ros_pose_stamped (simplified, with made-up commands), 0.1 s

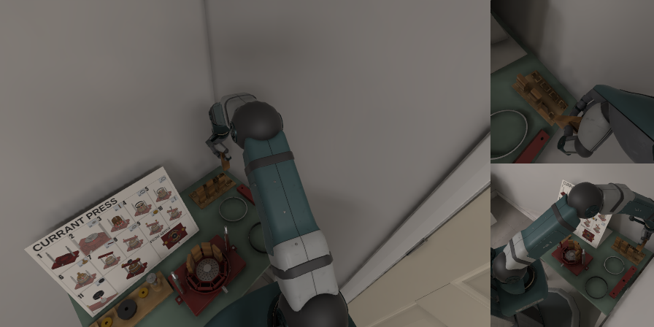R 674 -37 184, -35 -27 -90, 84 33 -42, 9, tips 18 26 106, 19 55 107, 6 44 66. Base. Camera 15 142 875, 64 -26 -72, -38 -93 0
pose: {position: {x: 0.6742, y: -0.0366, z: 0.1843}, orientation: {x: -0.538, y: -0.812, z: 0.212, w: 0.073}}
gripper: {position: 0.0089}
thumb: {thumb_x: 0.0176, thumb_y: 0.0259, thumb_z: 0.1062}
index: {index_x: 0.0187, index_y: 0.0553, index_z: 0.1074}
middle: {middle_x: 0.0065, middle_y: 0.0445, middle_z: 0.0664}
base: {forward: 0.0000, left: 0.0000, turn_left: 0.000}

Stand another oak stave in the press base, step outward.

pose: {position: {x: 0.6349, y: -0.0051, z: 0.2035}, orientation: {x: -0.498, y: -0.834, z: 0.226, w: 0.075}}
gripper: {position: 0.0069}
thumb: {thumb_x: 0.0172, thumb_y: 0.0267, thumb_z: 0.1054}
index: {index_x: 0.0187, index_y: 0.0532, index_z: 0.1063}
middle: {middle_x: 0.0065, middle_y: 0.0441, middle_z: 0.0660}
